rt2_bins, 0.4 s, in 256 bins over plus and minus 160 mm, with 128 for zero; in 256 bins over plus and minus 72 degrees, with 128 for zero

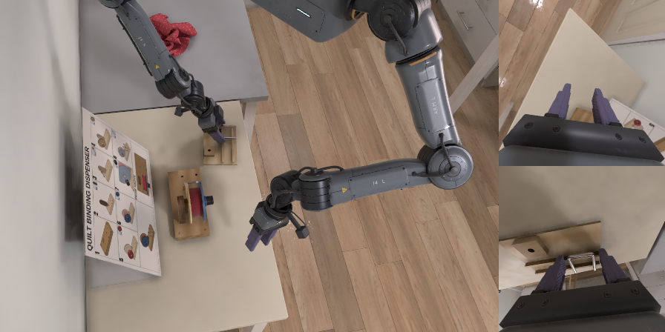R 163 -98 27, -29 32 -90, -74 -67 0, 63. L 428 260 153, 42 1 -91, 87 -30 40, 42. Base. Camera 836 432 1299, -43 -25 -87, -63 77 9

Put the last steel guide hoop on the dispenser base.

0 128 128 128 128 128 128 194 128 128 128 128 128 128 142 128 128 128
